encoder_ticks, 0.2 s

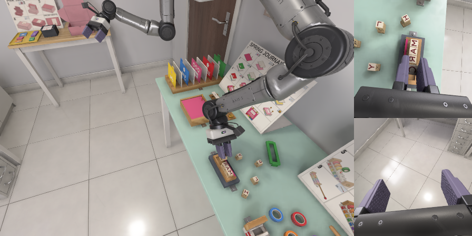R joints -6 1 23 121 48 -74 135, 446 -295 1081, 76 42 -50, 48 -88 -1, 94. L joints 5 68 -78 105 2 -80 -22, 173 517 874, 12 68 -72, 98 -18 0, 17. Torso joints 572. Base. Camera 487 732 1431, -32 -61 -73, -88 47 -1
1979,2061,2312,3423,2591,1211,3579,94,2102,2821,1164,3248,2066,1133,1796,17,572,0,0,2048

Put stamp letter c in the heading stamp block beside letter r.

1979,2061,2312,3423,2591,1211,3579,94,2104,2816,1168,3237,2076,1135,1798,0,572,0,0,2048
